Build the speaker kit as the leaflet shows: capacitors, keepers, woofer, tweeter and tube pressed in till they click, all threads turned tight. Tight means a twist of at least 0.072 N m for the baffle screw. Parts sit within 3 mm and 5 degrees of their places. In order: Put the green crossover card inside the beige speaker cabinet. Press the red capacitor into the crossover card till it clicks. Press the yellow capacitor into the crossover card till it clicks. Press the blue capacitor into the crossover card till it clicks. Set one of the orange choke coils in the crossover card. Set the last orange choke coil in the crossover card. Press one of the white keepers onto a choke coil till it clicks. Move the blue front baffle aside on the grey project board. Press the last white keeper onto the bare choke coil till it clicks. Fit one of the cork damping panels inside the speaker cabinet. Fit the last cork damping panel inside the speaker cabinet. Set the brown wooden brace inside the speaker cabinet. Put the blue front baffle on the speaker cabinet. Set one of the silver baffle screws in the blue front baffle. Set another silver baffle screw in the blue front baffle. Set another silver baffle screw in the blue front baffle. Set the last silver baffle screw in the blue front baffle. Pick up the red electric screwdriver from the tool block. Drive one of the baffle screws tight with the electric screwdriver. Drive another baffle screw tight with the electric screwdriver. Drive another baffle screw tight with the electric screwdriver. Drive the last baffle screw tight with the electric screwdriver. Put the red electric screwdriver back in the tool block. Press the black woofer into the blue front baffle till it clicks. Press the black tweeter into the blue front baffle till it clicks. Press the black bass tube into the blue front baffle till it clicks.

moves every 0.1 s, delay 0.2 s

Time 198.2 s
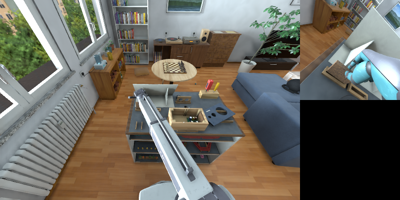C544 R477681437500600500504500600000t516542621i516564622m506534580r492528567l484530558e489631386

R525491503500516500500m500499496r500500497
R527496503500518500500m500499496
R527495502500518500500
R528495500500518499500m500499496r499501498
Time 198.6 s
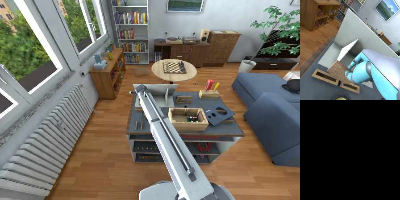C544 R485673438500600500524500597000t516542621i516564622m507534577r492528565l483531557e491623386

R528494498500519499500t501512495m500499496
R528493496500519500500
R528492493499518500500m500499497
R529491491499518499500
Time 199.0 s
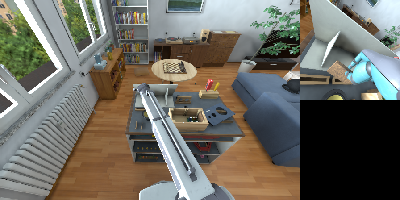C544 R497671438500600500550500587000t516542621i516564622m507533572r492529564l483531556e495621388

R529490490500519499500
R529490487500518500500
R530491485500518500500
R531491483500519499500
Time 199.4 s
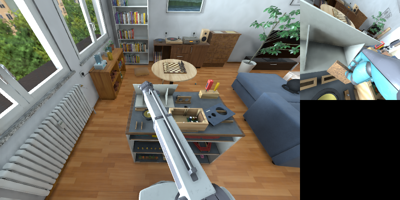C544 R509667433499600500571500570000t516542621i516564622m507532571r492529564l483531556e499618387

R530490481499518499500
R531489479499518500500
R532489477499518500500
R532488474499519499500
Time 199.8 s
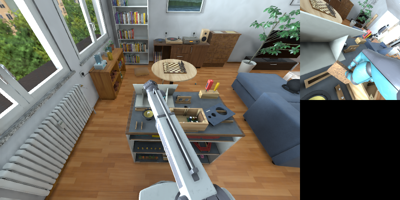C544 R521663425499600500587500548000t516542621i516564622m507532570r492529564l483531556e505614385

R531487472500519499500
R532486471500518500500
R532486470499518500500
R531489470499517500500
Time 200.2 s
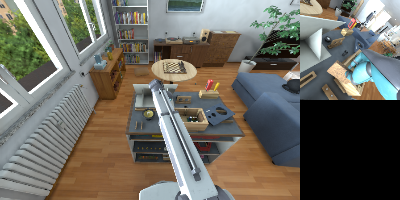C544 R535658414499600501597500522000t516542621i516564622m507532570r492529564l483531556e513610380

R527494473499515500500
R518505483499510499500
R509514492499505499500
R503511498
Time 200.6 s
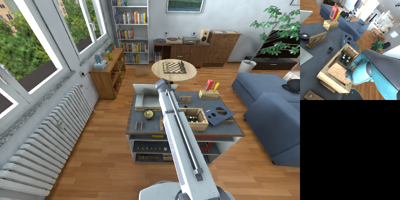C544 R547654402499600501600501499000t516542621i516564622m507532570r492529564l483531556e523606374

R501504500
hold
hold
hold
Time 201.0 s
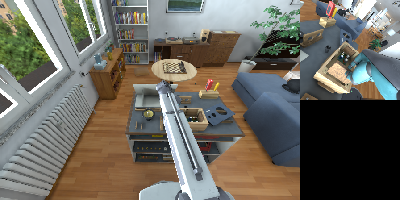C544 R548658401500600500600500497000t516542621i516564622m507532570r492529564l483531556e524610373

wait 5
R502502501498500500500
R502503500496499500500
R502504500496499500500
R502505500496499500500
R502507501
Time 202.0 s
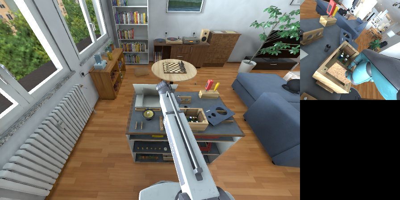C544 R548659400500600497600500498000t516542621i516564622m507532570r492529564l483531556e524610374

R502508502499500500500
R501507503
R500506503
R500506501501500500500
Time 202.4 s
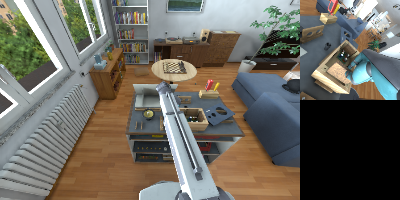C544 R548662401500600494600500498000t516542621i516564622m507532570r492529564l483531556e524613375

R501507499503500500500
R500507497504500500500
R500507496504500500500
R500507496504500500500
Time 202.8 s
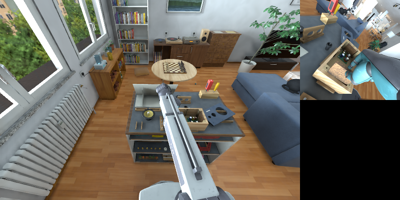C544 R548665401500600496600500498000t516542621i516564622m507532570r492529564l483531556e524615375

R500507497504500500500
hold
hold
hold
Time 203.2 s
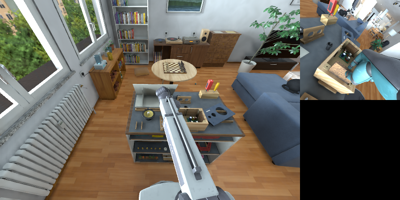C544 R548667399500600502600500498000t516542621i516564622m507532570r492529564l483531556e524618370

hold
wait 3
R500507500
R499515500
R498519501
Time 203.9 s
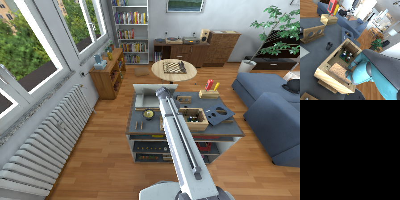C544 R548667399500600502600500498000t516542621i516564622m507532570r492529564l483531556e524618370

R498520501
R499519500
R500515500
R500508500
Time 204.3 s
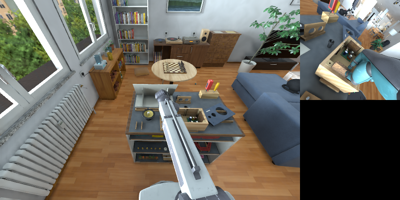C544 R547675399501600502600500498000t516542621i516564622m507532570r492529564l483531556e523624370

R500502501t502511495
hold
hold
hold
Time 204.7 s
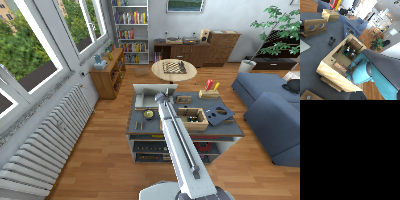C544 R546679399501600502600500498000t516542621i516564622m507532570r492529564l483531556e523628370

hold
R501501500
R501503500
R501504501
R501505501
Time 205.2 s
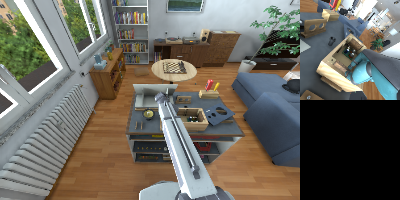C544 R547679399500600502600500498000t516542621i516564622m507532570r492529564l483531556e523628370

R501505501
R501500501
R501500500
hold
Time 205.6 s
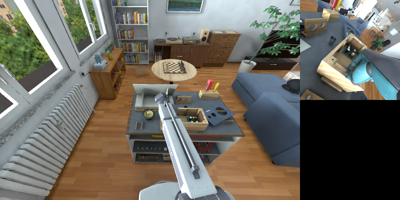C544 R547681399500600502600500498000t516542621i516564622m507532570r492529564l483531556e523629370

hold
R500500501
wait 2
R501500500501499503500
R502501500501499507500
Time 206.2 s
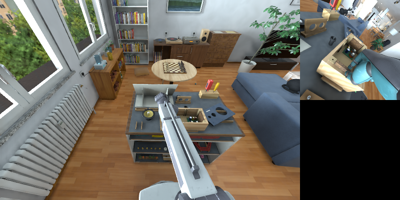C544 R546680399500600502600500498000t516542621i516564622m507532570r492529564l483531556e523629370

R503501500500500510500
R503501501500500511500
R502501501500500511500
R502501501500500511500
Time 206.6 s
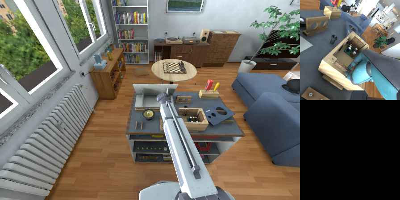C544 R547681399492600503600508499000t517542621i516564622m507532570r492529564l483531556e527627369

R502502501500501511500
R502502500500500511500
R502501500500500511500
R501501500500500510500
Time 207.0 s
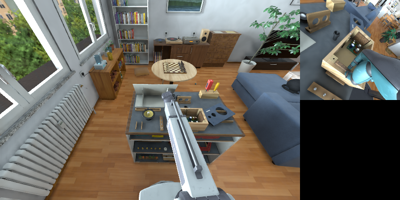C544 R547681399476597503597524498000t517542621i516564622m507532570r492529564l483531556e534625369

R500501501500500507500t499504498i500494499m500500501r500500499l501500502
Rt499502499i501493498m500500502r500501500
Rt499503499i501491498l501500503
Rt500503499i502489498
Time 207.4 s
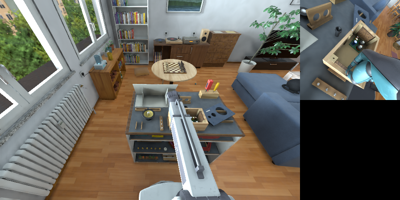C544 R547681399464593503593536498000t517547619i516564622m507532570r492529564l483531556e540624369

Rt499494502i501496499m500500499r500500499l502500500
Rt499491502i500500499m500500499r500500499
Rt499489503m500500501
Rt499487503i500499500m500500501
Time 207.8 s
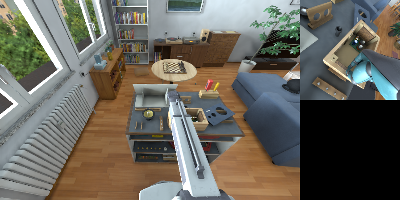C544 R547681399463593503593537498000t516546619i516565622m507533571r492529566l484531557e540624369

Rt499489501
Rt498491500
Rt498491500
Rt498491500
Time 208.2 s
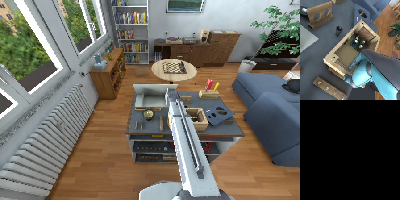C544 R546681399463593503593537498004t515531622i516567623m507533571r492529565l484531557e540624369

Rt498492500
hold
hold
hold
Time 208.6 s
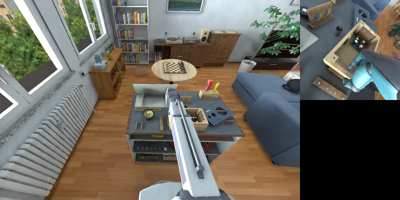C544 R546681399463593503593537498014t513521622i516567623m507533571r492529565l484531557e540624369

R501504500
R500508500
R500509501
R500509501
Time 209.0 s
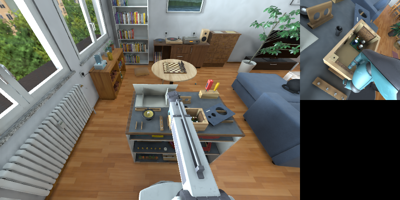C544 R547682399463593503593537498015t512520622i516567623m507533571r492529565l484531557e540624369

R500509500
R500508500
hold
hold
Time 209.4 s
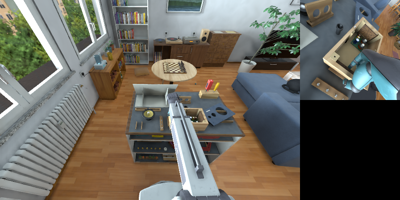C544 R546686399463593503593537498015t512520622i516567623m507533571r492529565l484531557e540627369

hold
Rt503499500i499510500m500503514r499501507l499501513
R501501501t503498500i499513500l498501513
R501500501i499512500l499502510
R501498501i500503500r499501503l500501505
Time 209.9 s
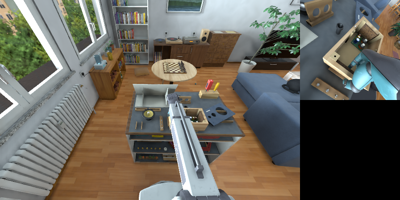C544 R546686399463593503593537498016t513520622i516569623m507533575r492529568l484531559e540628369

Ri500499500m499501502r500501503
R501500500l500501502
Rr500500502
Ri500499500
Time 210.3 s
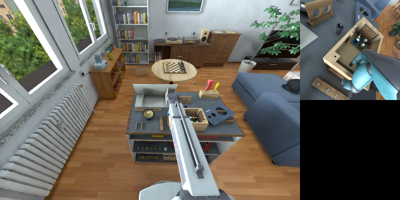C544 R546686399463593503593537498024t515518622i515578623m506536586r492531576l482532570e540628369

Rl501500501
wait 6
R501487501t500502500i500496500
R501473501t500504500i500494500
R502462503500499500500i500495500
R504459506500497499500t500503500i500496500
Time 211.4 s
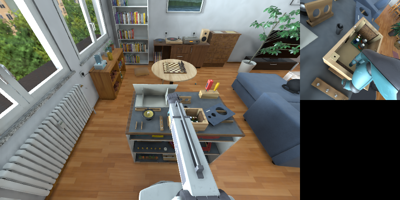C544 R547684399463593503593537498024t515518622i515577623m506536586r492531578l482532571e540626369

R509473515500490498500t500503500
R514492524500484497500t500503500
R517503528500482496500t500504499i500496499r500500499
R518506528501482495500t501518495i502481496m501499497r500499496l501500497
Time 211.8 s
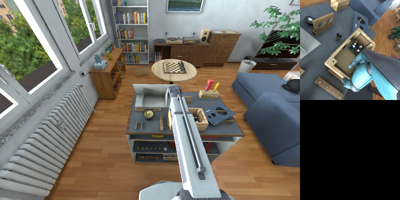C544 R548669402464593501593536505017t515522622i515571623m506536586r492531578l482532571e541614371

R518506527501482496500t500501500i499500500m500500501r500500499l500501500
R517505527501481496500t501509498i501493499m500499499r500500498l501500499
R517504527502481496500t499492503i499510502m500501502r500500502l500500502
R517503527503482496500
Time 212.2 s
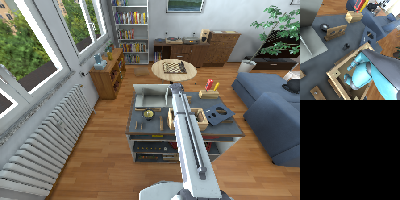C544 R556671413471595493591530530000t516533619i516560621m506536585r492531576l482532569e546616380

R518502527503482496500
R517502527503481496500
R517502527503481496500
R517502527503482496500
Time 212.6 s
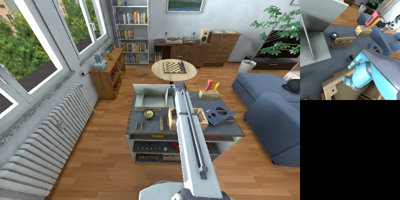C544 R564672425479597488580524555012t515526622i515569623m506537587r492531578l481532571e552617387

R517502526504482497500
R518502526504482497500
R518502526504482498500
R517502526504481498500
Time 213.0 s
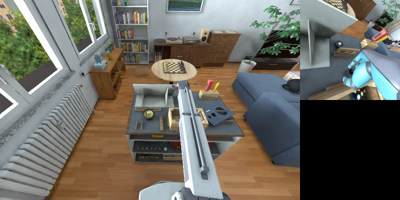C544 R571673436488599488563517575013t515525622i515569623m506537587r492531578l481532571e559619394

R517501526505481498500
R517501526505481498500
R518502526505482499500
R517502526505482499500
